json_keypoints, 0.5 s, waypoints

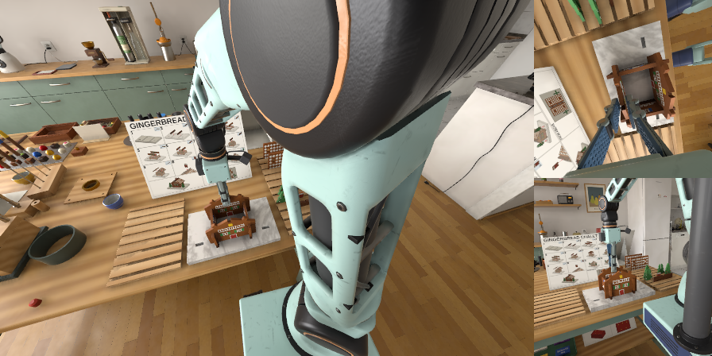R 379 174 924, 1 1 -100, -100 -6 -1, 17. Base. Camera -1 118 1387, 68 -15 -72, -21 -98 0
{"arm": {"points": [378.4, 173.8, 1044.0, 397.6, 175.5, 924.2, 361.1, 173.3, 923.9]}, "base": [0.0, 0.0, 0.000]}

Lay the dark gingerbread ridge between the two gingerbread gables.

{"arm": {"points": [377.9, 171.7, 1068.2, 397.6, 173.5, 948.4, 360.4, 171.3, 948.1]}, "base": [-0.1, 0.2, 0.000]}
